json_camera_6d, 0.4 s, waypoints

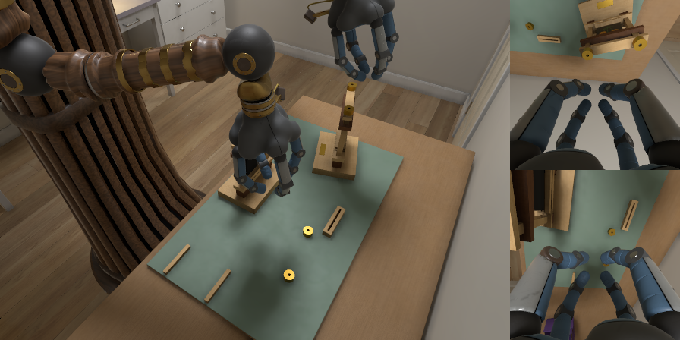R 38 22 709, 17 72 67, 42 56 -71, 36, tips 0 -28 178, 27 0 178, 0 27 178, -27 0 178. L 261 -227 760, 35 79 51, -24 -46 86, 26, tips 0 23 178, 23 0 179, 0 -23 179, -23 0 179. Base. Camera 720, -2 -70 -72
{"right": {"position": [0.038, 0.022, 0.709], "rotation": [0.893, -0.400, 0.206, 0.417, 0.564, -0.713], "gripper": 0.036, "thumb": [0.000, -0.028, 0.178], "index": [0.027, 0.000, 0.178], "middle": [0.000, 0.027, 0.178], "ring": [-0.027, 0.000, 0.178]}, "left": {"position": [0.261, -0.227, 0.760], "rotation": [-0.908, 0.418, -0.028, -0.237, -0.457, 0.857], "gripper": 0.026, "thumb": [0.000, 0.023, 0.178], "index": [0.023, 0.000, 0.179], "middle": [0.000, -0.023, 0.179], "ring": [-0.023, 0.000, 0.179]}, "base": [0.000, 0.000, 0.000]}

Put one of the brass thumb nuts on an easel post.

{"right": {"position": [0.074, 0.180, 0.691], "rotation": [0.762, -0.582, 0.283, 0.538, 0.326, -0.777], "gripper": 0.037, "thumb": [0.000, -0.028, 0.179], "index": [0.029, 0.000, 0.179], "middle": [0.000, 0.029, 0.179], "ring": [-0.029, 0.000, 0.179]}, "left": {"position": [0.261, -0.227, 0.760], "rotation": [-0.908, 0.418, -0.028, -0.237, -0.457, 0.858], "gripper": 0.027, "thumb": [0.000, 0.023, 0.178], "index": [0.023, 0.000, 0.179], "middle": [0.000, -0.023, 0.179], "ring": [-0.023, 0.000, 0.179]}, "base": [0.000, 0.000, 0.000]}
